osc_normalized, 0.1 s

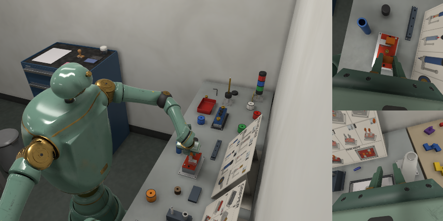R 506 -355 157, 74 -1 -67, -1 -100 1, 29. L 504 272 133, 0 45 -89, 100 -1 0, 25. Base. Camera 796 -719 1157, -32 74 -59, 93 37 -4

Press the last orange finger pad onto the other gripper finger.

[0.000, 0.000, 0.000, 0.000, 0.000, 0.000, 0.47, -0.002, 0.000, -0.008, 0.000, 0.000, 0.000, 1.00, 0.000, 0.000, 0.000]
